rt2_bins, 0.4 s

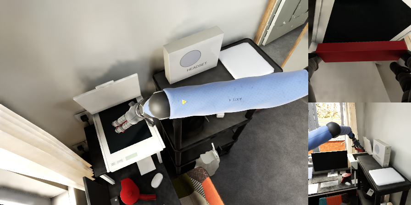R 929 411 263, 51 32 -80, -46 88 6, 139, tips 0 -82 177, 15 85 178, -15 74 181. Camera 436 393 1080, 52 -12 -84, -38 -92 -10

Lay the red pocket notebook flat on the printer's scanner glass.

0 149 153 73 127 127 130 47 128 128 128 128 128 128 128 128 128
